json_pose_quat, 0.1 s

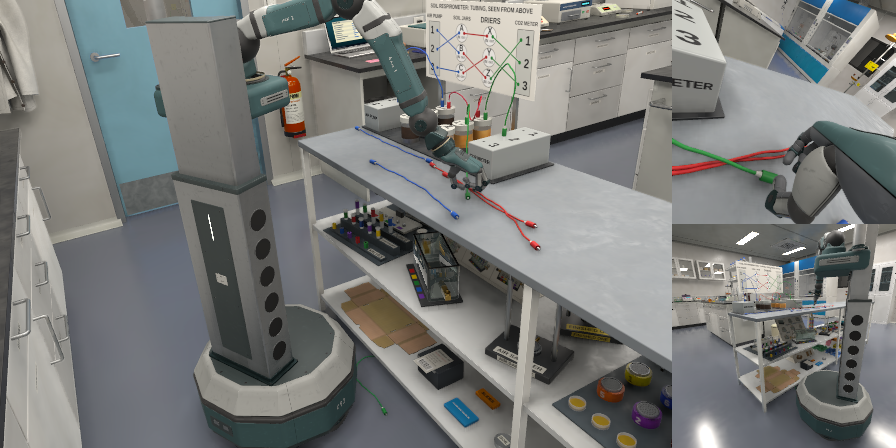R 263 -590 823, 14 2 -99, 11 -99 0, 9, tips 17 29 106, 17 65 108, 6 43 74. Base. Camera -1040 -1136 1437, 71 55 -44, 58 -81 -8
{"arm": {"position": [0.263, -0.590, 0.823], "rotation": [0.006, -0.996, -0.055, -0.070], "gripper": 0.009, "thumb": [0.017, 0.029, 0.106], "index": [0.017, 0.065, 0.108], "middle": [0.006, 0.043, 0.074]}, "base": [0.000, 0.000, 0.000]}

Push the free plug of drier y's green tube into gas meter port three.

{"arm": {"position": [0.265, -0.589, 0.822], "rotation": [0.005, -0.996, -0.066, -0.061], "gripper": 0.010, "index": [0.017, 0.064, 0.108]}}
